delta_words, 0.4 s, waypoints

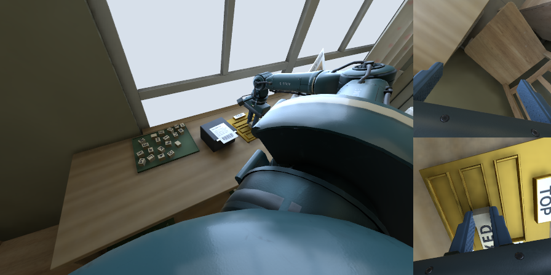R 218 476 574, -1 100 -1, -51 0 86, 23. L -507 242 124, 0 100 0, -65 0 -76, 110. Base. Head -50 45. Camera 1292, 0 71 71, 100 0 0

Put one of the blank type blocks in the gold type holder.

R down 3 near 1 close 23 L right 0 B500500500
